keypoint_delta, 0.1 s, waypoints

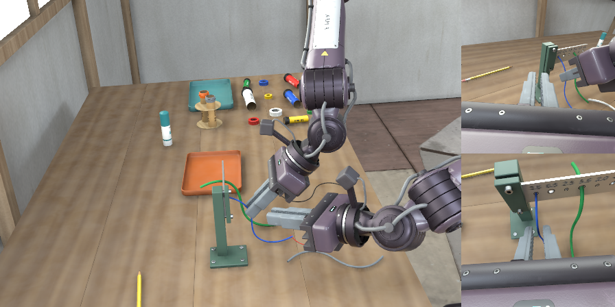R 4 585 939, -67 74 1, 2 0 100, 14. L 44 535 825, -84 17 51, 52 0 85, 7. Camera 674, -3 44 90, 100 6 0

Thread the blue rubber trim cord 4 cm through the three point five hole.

R501499501500501503500501494 L500500501503499503498499496
